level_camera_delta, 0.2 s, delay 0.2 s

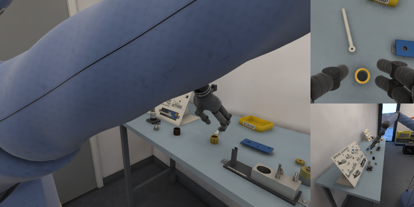R 249 292 659, 41 84 34, 64 0 -77, 44, tips 0 -34 176, 15 33 178, -15 33 178. Base. Camera 389, -1 28 96, 100 3 0

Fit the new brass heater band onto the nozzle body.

R500558499500500500493t500504500i500496500m500496500 B500500500
